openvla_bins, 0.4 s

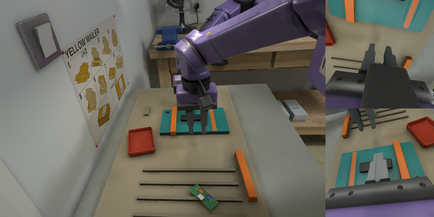R 81 1 689, -3 87 -49, -99 4 13, 0. L 93 51 582, 11 83 55, 99 -4 -13, 23. Base. Camera 449, -10 -83 -55

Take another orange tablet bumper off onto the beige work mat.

128 128 128 128 128 128 1 94 107 183 128 128 128 62 128 128 128
